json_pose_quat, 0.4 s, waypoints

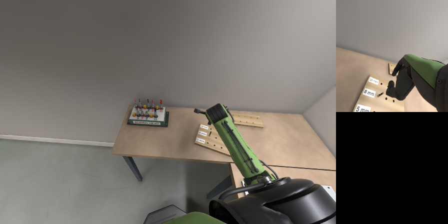R 484 -390 172, 6 -6 -100, 66 -75 9, 8, tips 18 31 107, 18 63 108, 7 43 74, -10 40 66. Base. Head -17 49. Camera 124 -24 755, 63 -19 -75, -30 -96 0
{"arm": {"position": [0.484, -0.390, 0.172], "rotation": [0.040, 0.935, 0.352, 0.017], "gripper": 0.008, "thumb": [0.018, 0.031, 0.107], "index": [0.018, 0.063, 0.108], "middle": [0.007, 0.043, 0.074], "ring": [-0.010, 0.040, 0.066]}, "base": [0.000, 0.000, 0.000], "head": [-0.300, 0.850]}

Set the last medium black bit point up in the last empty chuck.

{"arm": {"position": [0.474, -0.405, 0.172], "rotation": [0.038, 0.949, 0.312, 0.013], "thumb": [0.018, 0.030, 0.107]}, "head": [-0.297, 0.850]}
